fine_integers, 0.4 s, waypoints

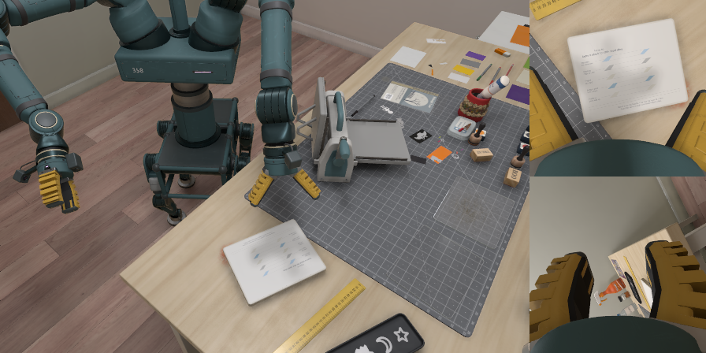R 743 -126 137, 82 38 -42, -45 -2 -89, 44. L 745 366 177, 54 12 -83, 17 -98 -4, 87. Camera 1232 349 769, -68 -3 -73, -5 100 0
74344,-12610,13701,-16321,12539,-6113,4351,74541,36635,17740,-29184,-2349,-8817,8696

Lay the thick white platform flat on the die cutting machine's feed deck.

75821,-10536,14164,-15492,9808,-5873,4234,79690,34547,11398,-29653,-3331,-7898,8702
